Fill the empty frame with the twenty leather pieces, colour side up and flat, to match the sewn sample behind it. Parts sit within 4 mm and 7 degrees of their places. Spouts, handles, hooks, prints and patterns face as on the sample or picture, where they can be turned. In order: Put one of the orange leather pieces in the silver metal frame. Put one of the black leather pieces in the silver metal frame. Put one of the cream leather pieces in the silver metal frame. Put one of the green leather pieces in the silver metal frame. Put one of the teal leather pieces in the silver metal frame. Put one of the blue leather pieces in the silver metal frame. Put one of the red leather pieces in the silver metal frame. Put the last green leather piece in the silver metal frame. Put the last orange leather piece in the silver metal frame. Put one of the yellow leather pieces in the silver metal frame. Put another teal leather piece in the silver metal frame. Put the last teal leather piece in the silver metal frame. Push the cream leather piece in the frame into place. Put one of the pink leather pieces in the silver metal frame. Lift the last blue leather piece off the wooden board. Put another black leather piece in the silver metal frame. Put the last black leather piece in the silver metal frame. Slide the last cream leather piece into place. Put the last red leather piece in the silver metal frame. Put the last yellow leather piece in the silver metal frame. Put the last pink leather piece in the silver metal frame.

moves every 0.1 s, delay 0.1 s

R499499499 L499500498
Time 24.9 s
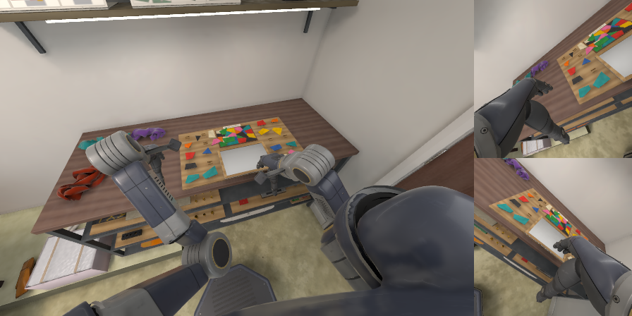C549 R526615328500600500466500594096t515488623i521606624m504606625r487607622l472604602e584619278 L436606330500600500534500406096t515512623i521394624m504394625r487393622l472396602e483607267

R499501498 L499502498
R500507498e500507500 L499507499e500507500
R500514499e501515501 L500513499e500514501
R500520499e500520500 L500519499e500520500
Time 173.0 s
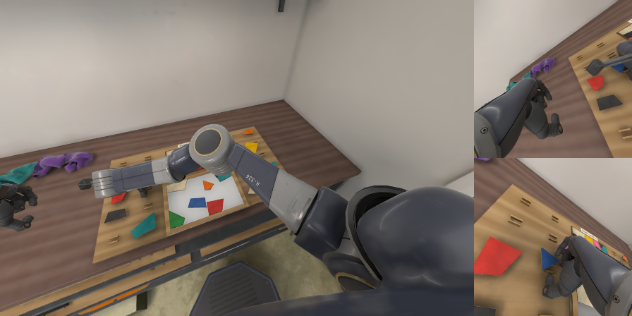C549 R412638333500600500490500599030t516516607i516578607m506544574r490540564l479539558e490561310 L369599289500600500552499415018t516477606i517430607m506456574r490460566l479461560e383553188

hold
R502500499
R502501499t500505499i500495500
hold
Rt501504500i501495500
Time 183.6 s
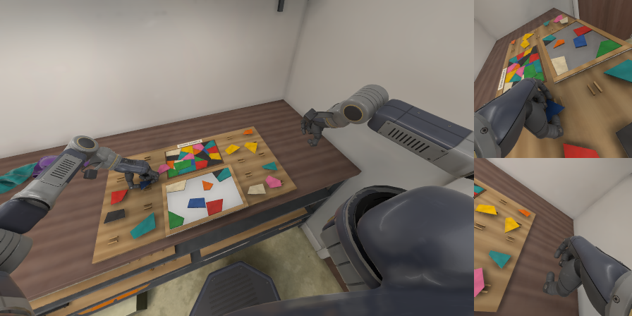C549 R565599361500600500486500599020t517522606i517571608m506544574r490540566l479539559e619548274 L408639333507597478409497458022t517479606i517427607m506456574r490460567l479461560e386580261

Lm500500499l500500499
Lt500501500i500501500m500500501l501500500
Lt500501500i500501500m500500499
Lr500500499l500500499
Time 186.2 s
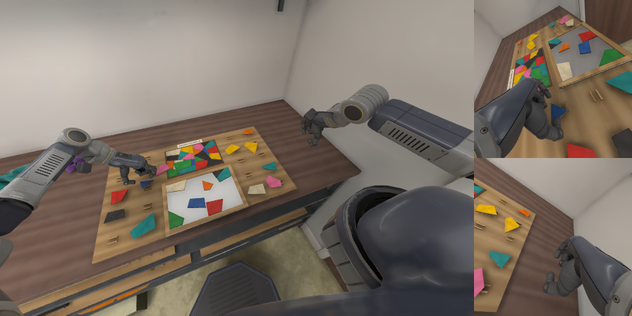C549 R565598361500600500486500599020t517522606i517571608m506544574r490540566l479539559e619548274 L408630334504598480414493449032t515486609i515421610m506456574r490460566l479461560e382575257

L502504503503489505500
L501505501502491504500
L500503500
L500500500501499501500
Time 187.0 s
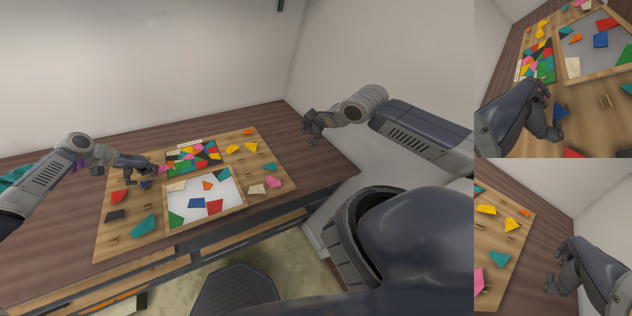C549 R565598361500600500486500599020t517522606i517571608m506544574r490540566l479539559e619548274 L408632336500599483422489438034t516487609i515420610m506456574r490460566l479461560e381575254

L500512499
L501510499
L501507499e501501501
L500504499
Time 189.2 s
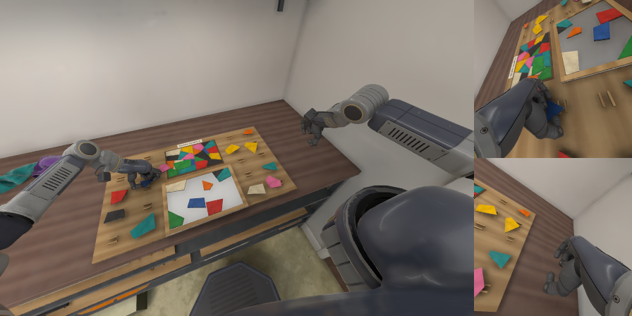C549 R565598361500600500486500599020t517522606i517571608m506544574r490540566l479539559e619548274 L409639336501599483423490438025t516480606i517425607m506456574r490460566l479461559e382579254

Lr500500498l500500498
hold
Li500501500m500500499
Lr500499499
hold
L500500499
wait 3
Lt500499500
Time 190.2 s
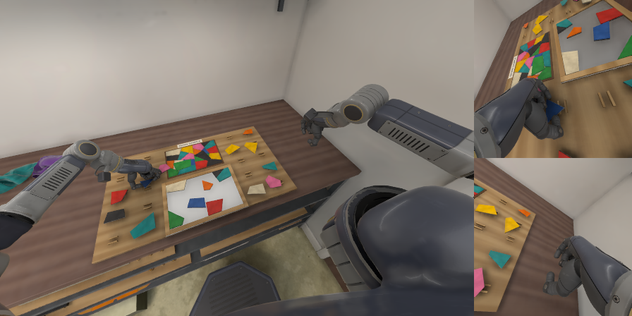C549 R565598361500600500486500599020t517522606i517571608m506544574r490540566l479539559e619548274 L409639336501599483422490438025t516480606i517426607m506456571r490459563l479461557e382579254

hold
hold
Li500501500
hold
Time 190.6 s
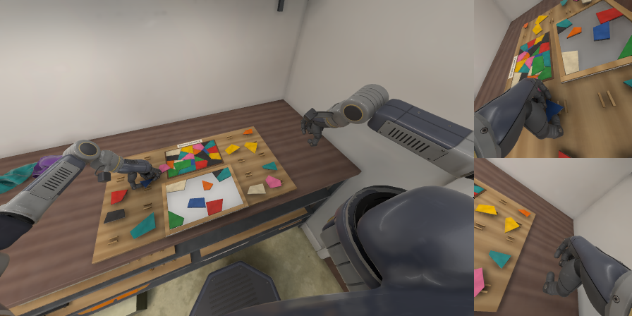C549 R565598361500600500486500599020t517522606i517571608m506544574r490540566l479539559e619548274 L409639336501599483422490438024t516480606i516426607m506456571r490459563l479461557e382579254

hold
Li500501500
Lt500499500
Li500501500
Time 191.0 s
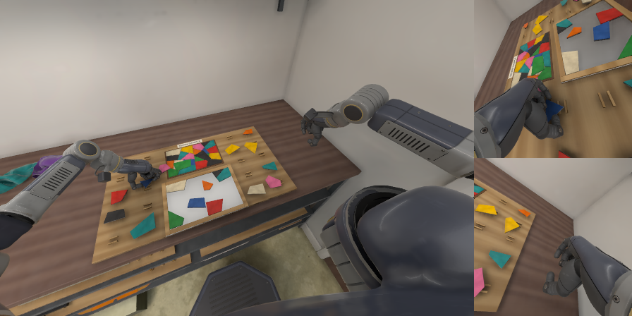C549 R565598361500600500486500599020t517522606i517571608m506544574r490540566l479539559e619548274 L409639336501599483422490438023t516479606i516426607m506456571r490459563l479461557e382579254

Li500501500
L500499499
Li500501500
Li500501500
hold
Lt500499500i500502500m500500503r500501503l500500502
Li500501500m500500502r500500502
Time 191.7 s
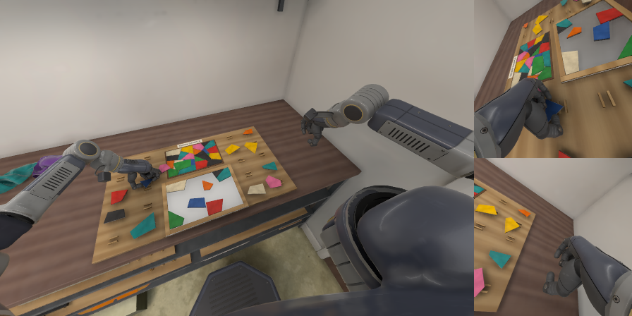C549 R565598361500600500486500599020t517522606i517571608m506544574r490540566l479539559e619548274 L409639336501599483423490438021t516478606i517428607m506456572r490459563l479461557e382579254

L500499499m500500501r500500501l500500501
L500497499i500501500
L500494499
L499491499t501500500m500500501r500500501l500500501
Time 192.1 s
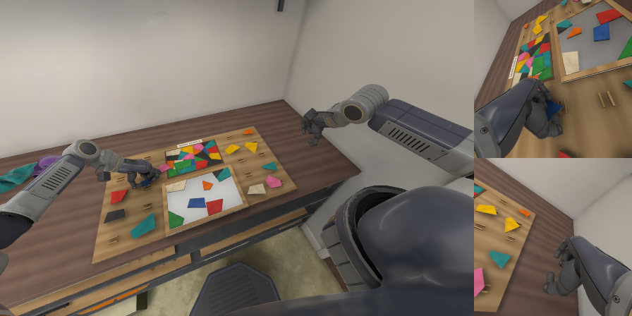C549 R565598361500600500486500599020t517522606i517571608m506544574r490540566l479539559e619548274 L409638336501599483422490438020t516477606i517429607m506456573r490460565l479461559e382579254

L500490499500499500500
L500490499
L500489499
L500490499
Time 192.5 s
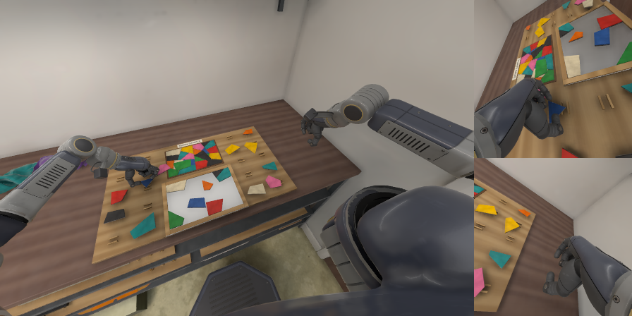C549 R565598361500600500486500599020t517522606i517571608m506544574r490540566l479539559e619548274 L409634336501599483423490437019t517477606i517430607m506456574r490460566l478461560e381577254

L500491499
hold
hold
hold
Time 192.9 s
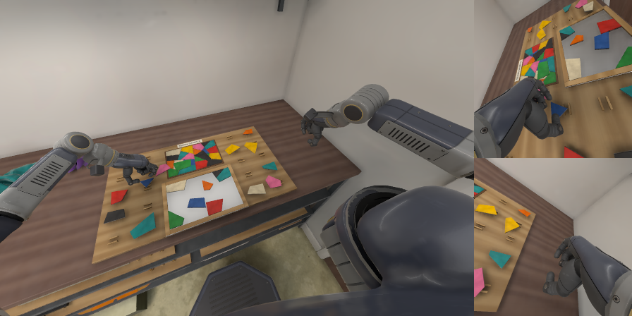C549 R565598361500600500486500599020t517522606i517571608m506544574r490540566l479539559e619548274 L409631336501599483423490437019t517477606i517430607m506456574r490460566l478461560e381576254

L502492500501494501500t499508502i499491502e497494497
L506485503502486502500t498509503i498490503e494489492
L515483510503477503500e494485494
L525485517504470504500
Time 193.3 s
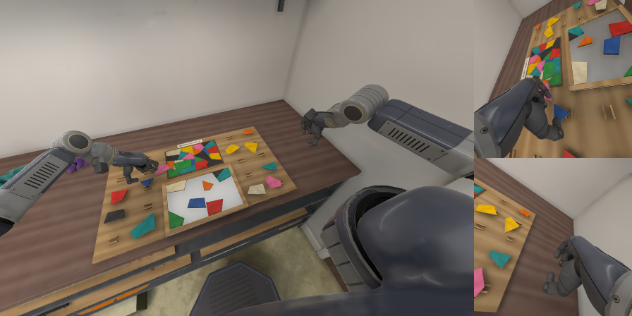C549 R565598361500600500486500599020t517522606i517571608m506544574r490540566l479539559e620548274 L412627338501599486438489423032t515485609i515420610m506456574r490460566l478461560e379571251

L529489521504467504500t500501500
L531495522504467502500
L533500522505467501500e511499523
L534503523505466501500e520522530
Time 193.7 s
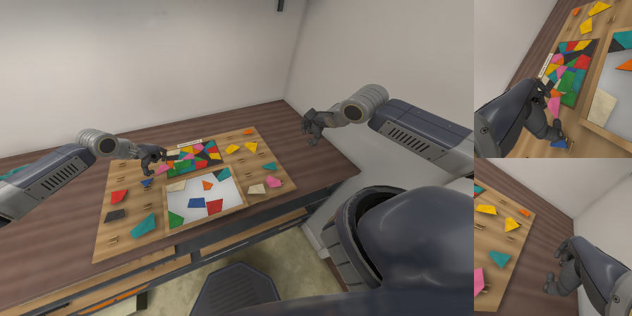C549 R565598361500600500486500599020t517522606i517571608m506544574r490540566l479539559e619548274 L423624347501600491476492403033t516486609i515420610m506456574r490460566l478461560e379565255

L532507523505465501500e527533533
L528512521504466501500
L522515516503470500500
L513515509503478500500
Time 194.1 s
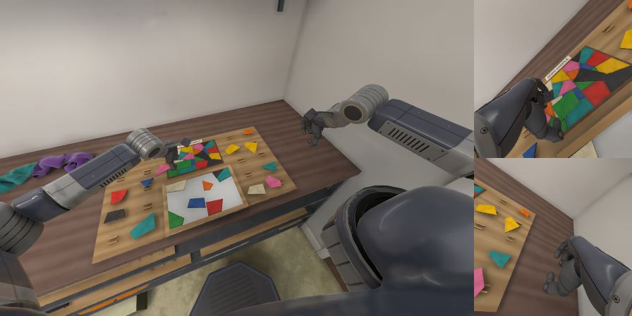C549 R565599361500600500486500599020t517522606i517571608m506544574r490540566l479539559e619548274 L438629358503600499530498405033t516486609i515420610m506456574r490460566l478461560e393576272

L505513503502486500500
L500506500501493500500
hold
hold
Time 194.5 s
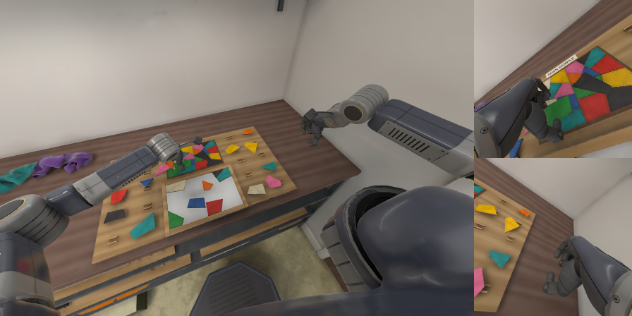C549 R565598361500600500486500599020t517522606i517571608m506544574r490540566l479539559e619548274 L439632359503600501542500409033t516486609i515420610m506456574r490460566l478461560e396579275

L500500499
L500502499
L499506499500499500500
L498510499
L499511499
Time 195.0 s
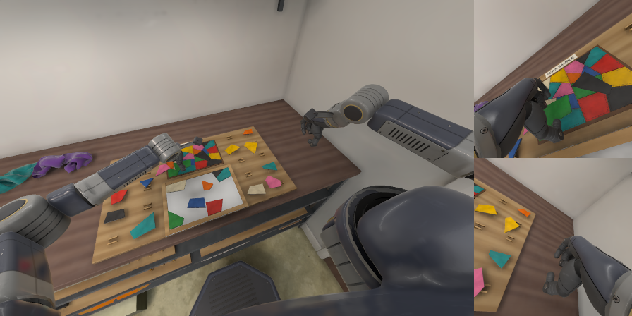C549 R565599361500600500486500599020t517522606i517571608m506544574r490540566l479539559e619548274 L439634359502600501543500410033t516486609i515420610m506456574r490460566l478461560e396579275

L499510499
L499506499e501500501
L499503499
L500500499
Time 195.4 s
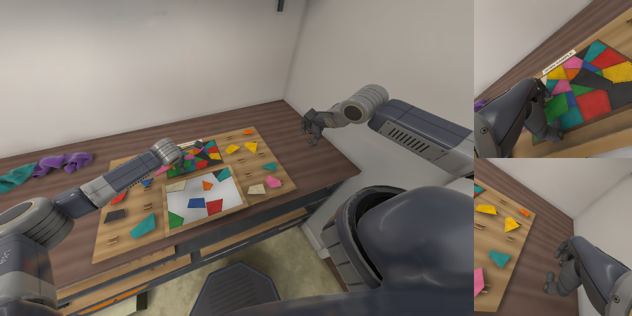C549 R565598361500600500486500599020t517522606i517571608m506544574r490540566l479539559e619548274 L439638360502600501543500410033t516486609i515420610m506456574r490460566l478461560e397581275

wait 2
Lt500499500i500501500
Lt500496499i500504499m500500499r500500499l501500499
Lt500499500i500501500m499500500r499500500l501500500
Lt500496499i500503499m500500499r500500499l500500499
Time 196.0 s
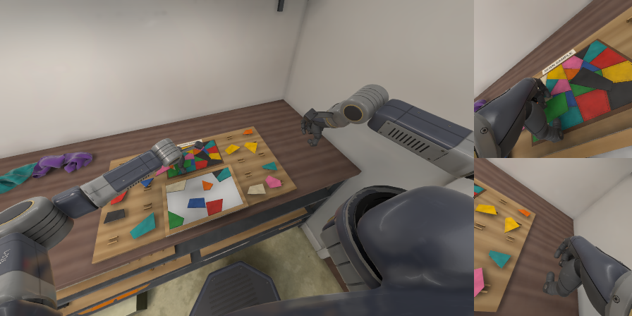C549 R565599361500600500486500599020t517522606i517571608m506544574r490540566l479539559e619548274 L439638360502600501543500410030t516484608i516422610m506456574r490460566l479461559e397581275

Lt501494499i501506499m500500497r500500497l500500497
Lt500492499i501508498
Lt500503499i500498498m500500502r500500502l500500501
Li500496498r500500502l500500502
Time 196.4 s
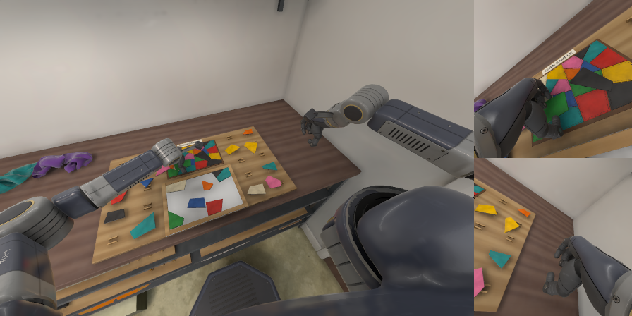C549 R565599361500600500486500599020t517522606i517571608m506544574r490540566l479539559e619548274 L439638360502600501543500410024t516480608i516426609m506456571r490460563l479461557e397581275

Lt500505499i499495499r500500502
Lt500502500i500498500r500500501l500500501
L499500499
L499503499
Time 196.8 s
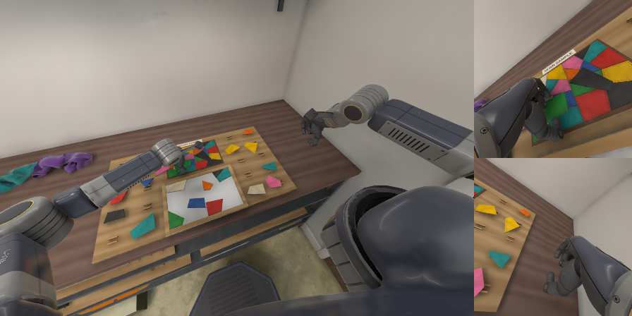C549 R565599361500600500486500599020t517522606i517571608m506544574r490540566l479539559e619548274 L439638360502600501543500410031t516484607i516422607m506456575r490460566l478461559e397581275

L499504499t500495499i500505500
L500502499
Lt501495499i501505500
Lt500499500i500501500m500500499r500500499
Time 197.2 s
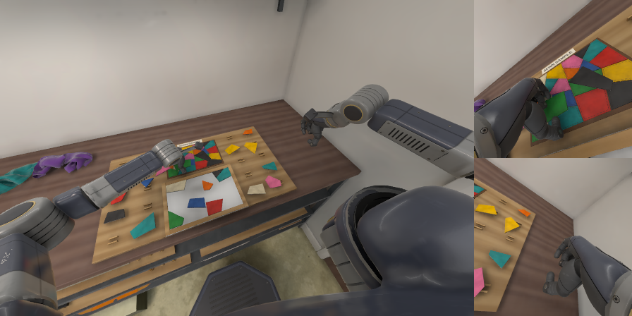C549 R565598361500600500486500599020t517522606i517571608m506544574r490540566l479539559e619548274 L439639360502600501543500410025t516481606i516426607m506456575r490460566l478461560e397581275

Lm500500498l501500499
Lr500500498l501500498
L500500498m500500498
hold
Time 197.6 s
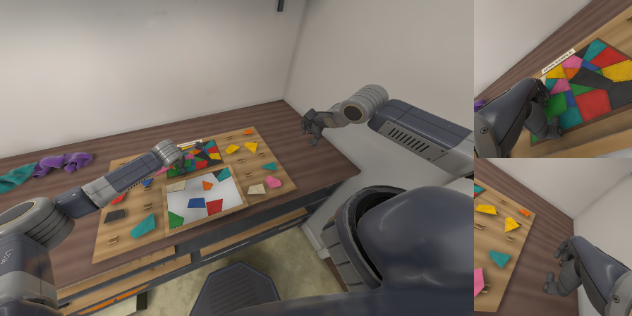C549 R565599361500600500486500599020t517522606i517571608m506544574r490540566l479539559e619548274 L439639360502600502543500410025t516481606i516426607m506456573r490460565l479461558e397581275

L499499499
L499496499
L499493499
L500491499
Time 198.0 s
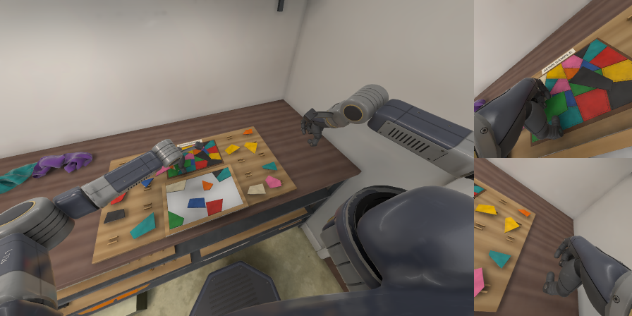C549 R565599361500600500486500599020t517522606i517571608m506544574r490540566l479539559e619548274 L439639360502600501543500410025t516481606i516425607m506456572r490460564l479461558e397581275

L500489498
L500488498
L499489499
L499491499
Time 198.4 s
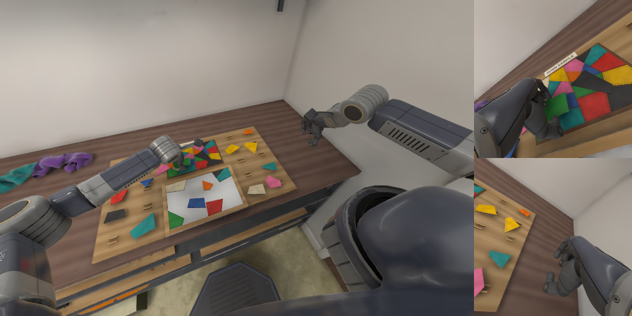C549 R565598361500600500486500599020t517522606i517571608m506544574r490540566l479539559e619548274 L439634360502600501543500410025t516481606i516425607m506456572r490460564l479461558e396579275

L499492499
hold
hold
hold
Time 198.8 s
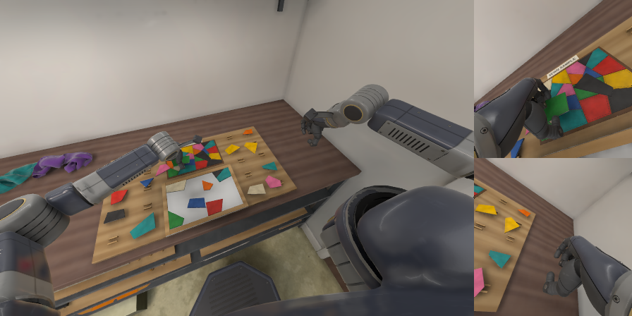C549 R565598361500600500486500599020t517522606i517571608m506544574r490540566l479539559e619548274 L439631360502600501543500410025t516481606i516425607m506456572r490460564l479461558e396578275

L504491495500501499500e498495500
L510483489501502498500e495492498
L521483478501504497500e494495496
L531487467501506496500e496502495
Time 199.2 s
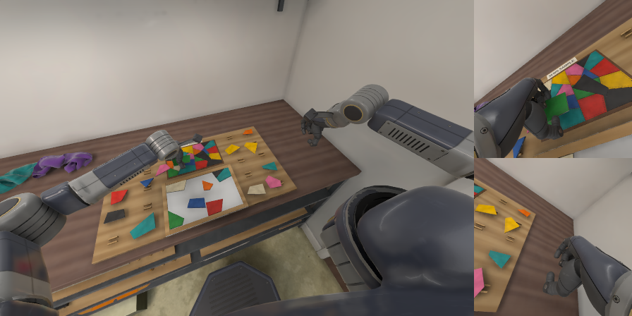C549 R565599361500600500486500599020t517522606i517571608m506544574r490540566l479539559e619548274 L442627356504600502541500409025t516481606i516425607m506456572r490460564l479461558e395576274

L539492460501507496500e497506495
L543498457501507495500e501509497
L544505456501508495500e504512499
L543509457501508495500e508514501
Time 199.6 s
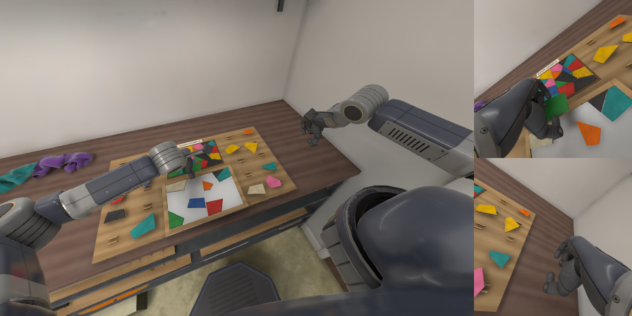C549 R565599361500600500486500599020t517522606i517571608m506544574r490540566l479539559e619549274 L461625340512599503531500405025t516481606i516425607m506456572r490460564l479461558e395580273

L538512461501507496500e509516501
L532515468501505496500e510516501
L522517478501504497500
L512515487501503498500
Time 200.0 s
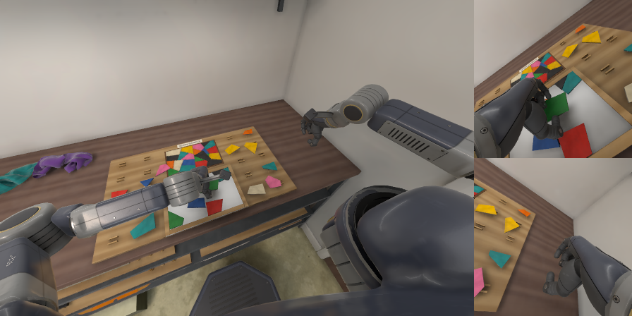C549 R564599361500600500486500599020t517522606i517571608m506544574r490540566l479539559e619548274 L475630326517598504523500403025t516481606i516425607m506456572r490460564l479461558e398585273

L504509494
L500503498500501499500
L499500499
hold
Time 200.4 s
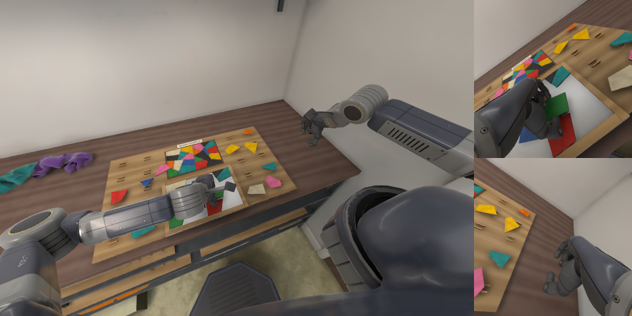C549 R564599361500600500486500599020t517522606i517571608m506544574r490540566l479539559e619548274 L479634323519598504520500402025t516481606i516425607m506456572r490460564l479461558e398589272

R499499499t500497500i500503500
R493502505500499500500 L499501499
R486506514 L498504500
R477511524500498501500 L498505500
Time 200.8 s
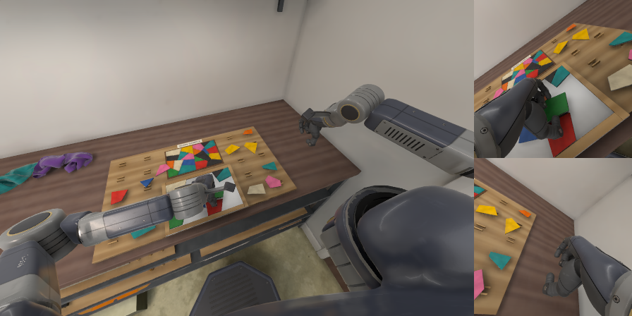C549 R562599363500600500485500599024t517520606i517573608m506544574r490540566l479539559e619549276 L479635323519598504520500402025t516481606i516425607m506456572r490460564l479461558e398589272

R471514531500497501500e487506542 L499504500
R466517535500497501500e480507549
R464518538500497500500e476511550
R463519539500497501500e472514548 L499500498
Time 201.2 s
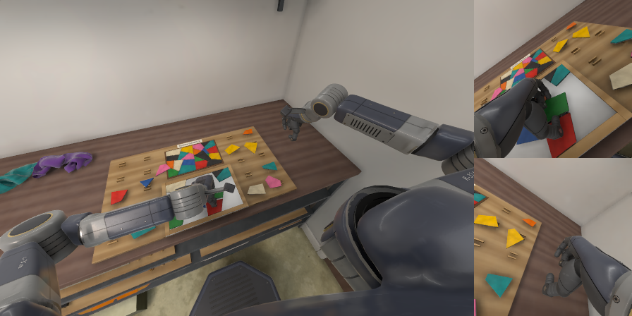C549 R549607377499600499481501598024t517520606i517574608m506544574r490540566l479539559e613552293 L478636323519598504520500402025t516481606i516425607m506456572r490460564l479461558e398590271

R463520539501497501500e469514544 L499499498t500501500i500499500
R463520539501497501500e466514541 L500495498t499502500i500498500
R463521538501497501500e463517537 L499490498t499504501i499496500
R464523538501497501500e461519533 L490482496499500501500t500503501i499497501m500500501r500500501l500500501
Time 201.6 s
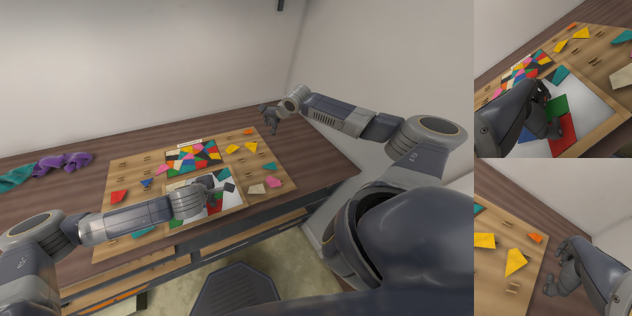C549 R533615395497600498476501597024t517520606i517574608m506544574r490540566l479539559e600557313 L479635322519598504520500402027t515482607i516424607m506456572r490460564l479461558e398589271

R466524537501498501500e458518530 L480475493m500500502
R469524532501498501500e459518525 L468473489499498502500r500500502l500500501
R474522527501498501500e463517518 L457473487499497502500l500500501
R483520518501498501500e472514512 L449476484499497502500m500500501
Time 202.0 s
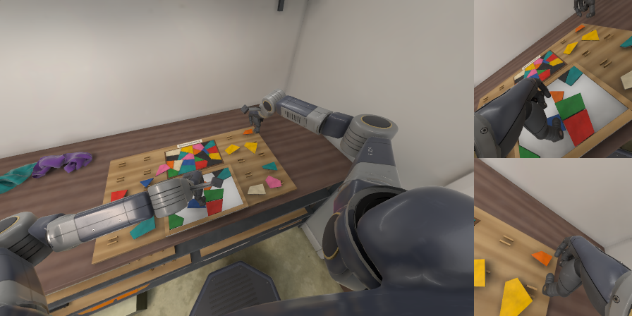C549 R518628411496600498472501596024t517520606i517574608m506544574r490540566l479539559e578567327 L465623318517599503522499403031t516485607i516422608m506456574r490460566l479461559e389582264

R491515509 L445477483499497503500
R497507503 L443479482499497504500e470479447
R500502500 L442481482499496503500e476479442
L441482482498495503500
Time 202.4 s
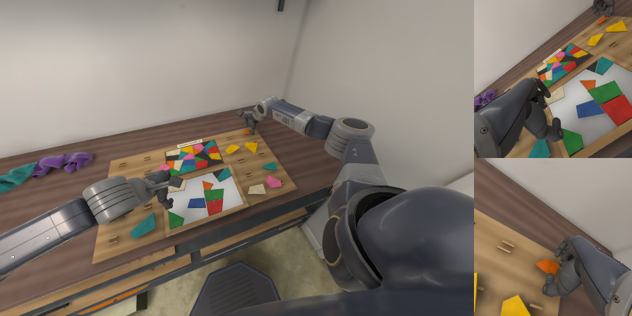C549 R515632414496600498471500596024t517520606i517574608m506544574r490540566l479539559e574569329 L443615312512599503526499404031t516485607i516422608m506456574r490460566l479461559e379576247

L440483482498495503500
L440485482499494503500e496488440
L439486482499494503500e502488445
L439486482499494503500e506491449
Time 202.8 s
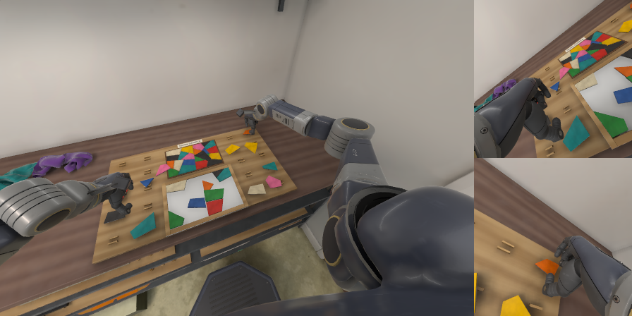C549 R515632414495600498471500596024t517520606i517574608m506544574r490540566l479539559e574569329 L417608304508600502534499406031t516485607i516422608m506456574r490460566l479461559e374570220

L439486481499493503500e509493456
L438487481499493504500e510494462
L439488481499493504500e510495469
L444490482499493503500e509496477
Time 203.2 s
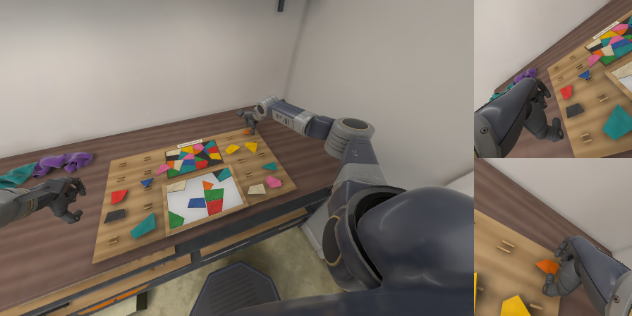C549 R515632415495600498471500596024t517520606i517574608m506544574r490540566l479539559e574569329 L390602296503600501544499410031t516485607i516422608m506456574r490460566l479461559e378567199

L452491484499494502500e507498483
L464493488500495502500e504498491
L476496492500496502500e502499494
L488497495e501498498
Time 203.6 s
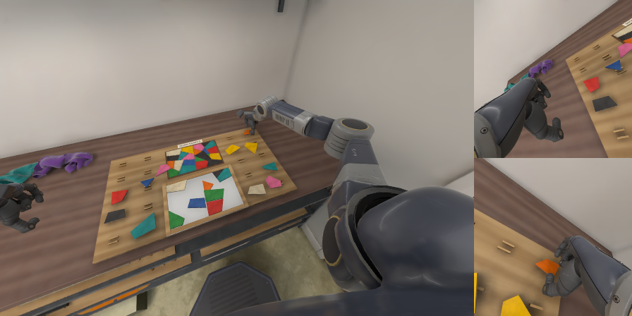C549 R515633415496600498471500596024t517520606i517574608m506544574r490540566l479539559e574569329 L370599290501600500551500414031t516485607i516422608m506456574r490460566l479461559e381565191

hold
L501500499
hold
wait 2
L502499500
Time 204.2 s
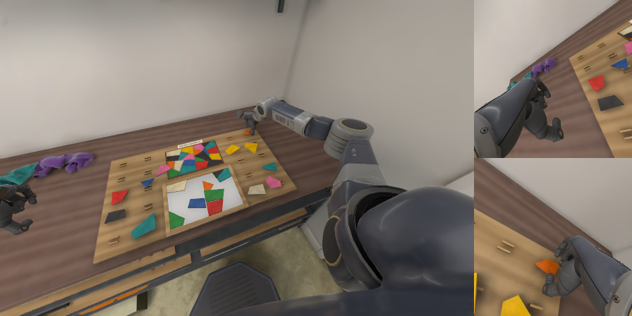C549 R515633415496600498471500596024t517520606i517574608m506544574r490540566l479539559e574570329 L368599289500600500552500415031t516485607i516422608m506456574r490460566l479461559e382566190

hold
hold
R501499500
hold
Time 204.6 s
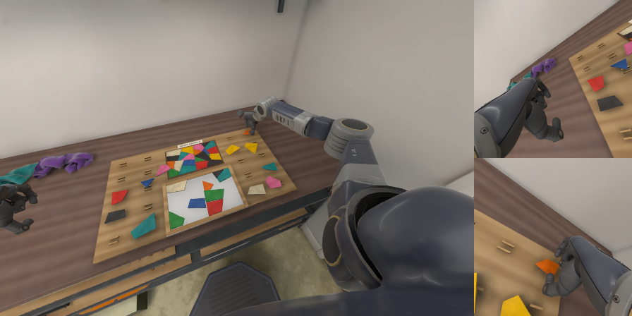C549 R515633415496600498471500596024t517520606i517574608m506544574r490540566l479539559e574570329 L369599289500600500552500415031t516485607i516422608m506456574r490460566l479461559e381566190

R501499499
R501502499
R501507500
R501511500500500501500
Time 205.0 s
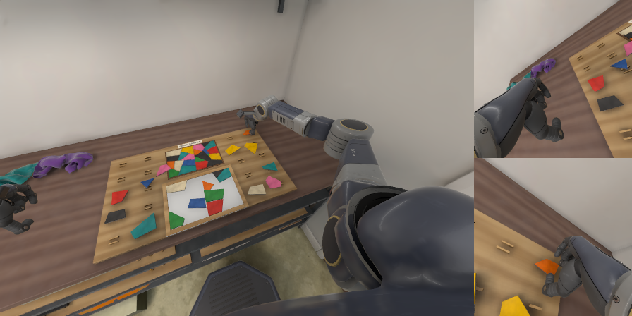C549 R515635415496600499471500596024t517520606i517574608m506544574r490540566l479539559e574571329 L369599289500600500552500415031t516485607i516422608m506456574r490460566l479461559e381566190

R501512500
R501509500
R501505499
R501503499
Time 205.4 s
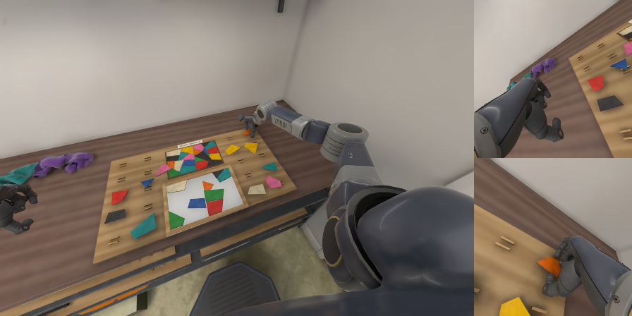C549 R515639415495600498471500596024t517520606i517574608m506544574r490540566l479539559e573573329 L369599289500600500552500415031t516485607i516422608m506456574r490460566l479461559e381566190

hold
R500499499
Rt500503500i500496500
Rt501510500i500495500
Ri501495500
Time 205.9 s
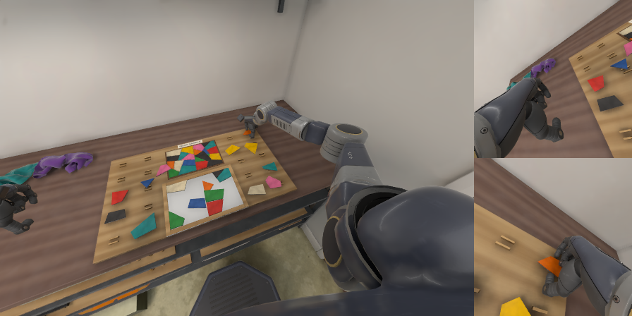C549 R515639415495600498471500596023t517520606i517573608m506544574r490540566l479539559e573573329 L369599289500600500552500415031t516485607i516422608m506456574r490460566l479461559e381566190

Rt500502500i501495500
Rt499495500i500499500m500500499r500500499
Rt499495499
Rt500499499i500499499m500500499l500500499
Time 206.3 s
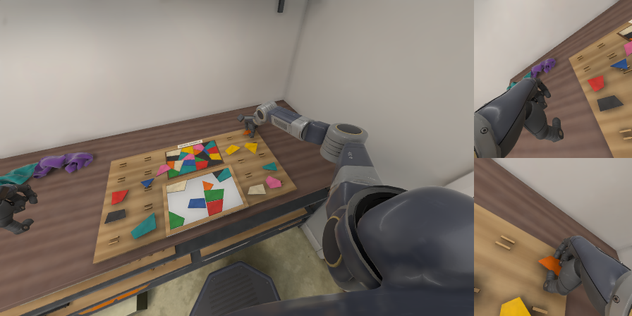C549 R515639415495600498471500596018t517523607i517569608m506544574r490540566l479539559e573573329 L369599289500600500552500415031t516485607i516422608m506456574r490460566l479461559e381566190

Rm500500499r500500499
Rm500500499
R501497499
R501494499
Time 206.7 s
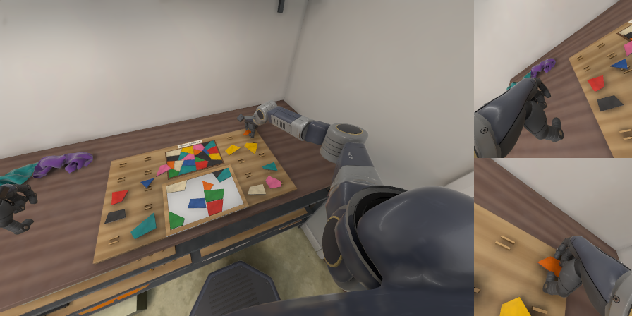C549 R515639415495600498471500596018t517523606i517568607m506544573r490540565l479539558e573573329 L369599289500600500552500415031t516485607i516422608m506456574r490460566l479461559e381566190

R501492499
R500491499
R500489499t500503500i500497500m500500502r500500501l500500501
R501488499t500505501
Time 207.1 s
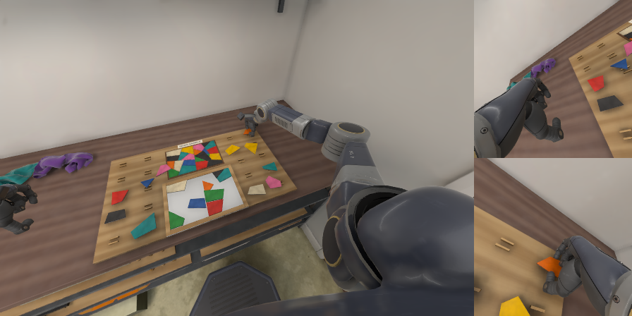C549 R515636415495600498471500596018t517523606i517568607m506544573r490540565l479539558e573572329 L369599289500600500552500415031t516485607i516422608m506456574r490460566l479461559e381566190

R501489499t500501500i500500501m500500501
R500492499m500500499
R500495499t500499499i500500499r500500499l500500499
Rt500501499i500498499
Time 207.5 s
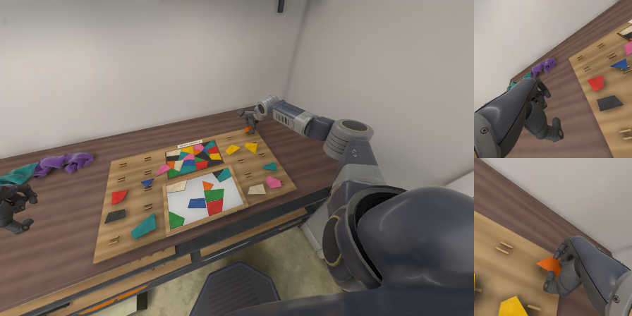C549 R515632415495600498471500596016t517524606i517567608m506544574r490540566l479539559e574570329 L369599289500600500552500415031t516485607i516422608m506456574r490460566l479461559e381566190

Rt500501500m500500499
Ri500499500
R500498498500499500500
R496493492500496500500
